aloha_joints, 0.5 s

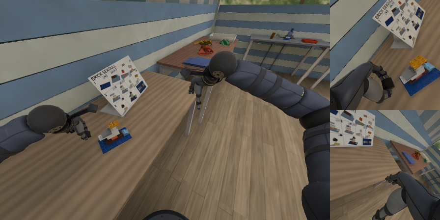R joints 86 50 -68 114 -117 90 -121, 548 -195 241, 0 0 -100, 100 0 0, 96, tips 15 -12 123, 21 106 124, 4 106 125, -13 107 122, -28 104 102. L joints 60 66 -56 130 48 -98 81, 473 305 148, 0 0 -100, -88 -47 0, 27, tips 15 -26 124, 24 -67 125, 6 -68 125, -10 -42 56, -22 -41 51. Torso joints 603. Base. Camera 133 -9 561, 74 -8 -67, -11 -99 0
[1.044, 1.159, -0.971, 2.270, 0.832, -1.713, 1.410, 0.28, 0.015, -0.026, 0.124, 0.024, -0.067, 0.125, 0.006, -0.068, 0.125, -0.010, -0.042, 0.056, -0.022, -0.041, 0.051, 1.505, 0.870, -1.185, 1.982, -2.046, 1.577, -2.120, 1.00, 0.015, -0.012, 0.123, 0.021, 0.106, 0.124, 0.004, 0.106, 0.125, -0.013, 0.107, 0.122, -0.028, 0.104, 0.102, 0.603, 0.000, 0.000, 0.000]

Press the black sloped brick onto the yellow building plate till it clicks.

[1.187, 0.792, -1.050, 2.038, 0.746, -1.904, 1.454, 0.13, 0.016, -0.038, 0.121, 0.023, -0.061, 0.123, 0.006, -0.061, 0.123, -0.011, -0.042, 0.056, -0.021, -0.042, 0.051, 1.506, 0.869, -1.185, 1.982, -2.045, 1.578, -2.120, 1.00, 0.015, -0.012, 0.123, 0.021, 0.106, 0.124, 0.004, 0.106, 0.125, -0.013, 0.107, 0.122, -0.028, 0.104, 0.102, 0.603, 0.000, 0.000, 0.000]
